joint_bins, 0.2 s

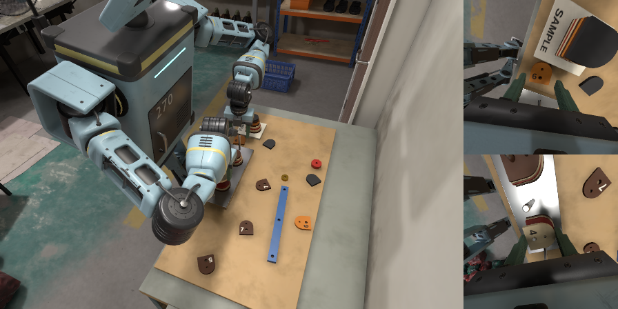R joints 81 25 -98 127 -114 88 14, 262 -62 91, 0 0 -100, 100 -1 0, 55. L joints 74 50 -101 138 56 -82 11, 239 187 56, 0 0 -100, 98 18 0, 58. Torso joints 507. Base. Camera 546 -603 840, -27 62 -73, 93 37 -4

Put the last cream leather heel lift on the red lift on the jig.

124 128 125 124 124 125 125 106 123 127 126 122 121 134 126 134 128 128 128 128
